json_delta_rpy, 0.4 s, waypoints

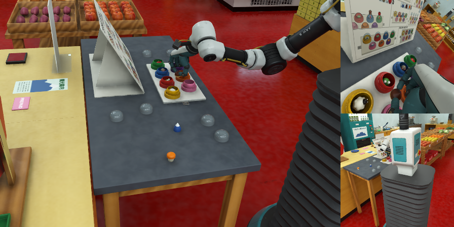R 444 -519 890, 0 0 -100, 18 -98 0, 10, tips 18 29 107, 18 63 108, 7 45 63, -10 42 56, -22 42 51. Base. Camera 1009 501 1463, -39 -74 -55, -90 44 5

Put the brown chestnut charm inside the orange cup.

{"arm": {"position": {"x": -56.2, "y": -59.5, "z": -7.9}, "rotation": {"roll": 0.1, "pitch": -0.1, "yaw": -7.6}, "grip": 0.00, "thumb": {"thumb_x": -0.2, "thumb_y": 4.3, "thumb_z": -2.5}, "index": {"index_x": 1.0, "index_y": -6.3, "index_z": -3.3}, "middle": {"middle_x": 0.0, "middle_y": 0.0, "middle_z": -0.1}, "ring": {"ring_x": -0.1, "ring_y": 1.4, "ring_z": -0.7}, "little": {"little_x": 0.3, "little_y": 0.0, "little_z": -0.1}}}
